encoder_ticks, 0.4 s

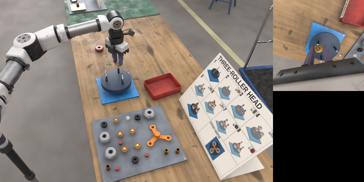R joints -86 96 87 68 86 95 149, 633 497 130, 0 0 -100, 75 -66 0, 26. Torso joints 630. Base. Camera 706 -386 842, 2 69 -72, 100 -2 1
1072,3136,3035,2818,3025,3127,3743,26,630,0,0,2048

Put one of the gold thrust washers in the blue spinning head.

1068,3105,3056,2829,3045,3096,3739,19,630,0,0,2048
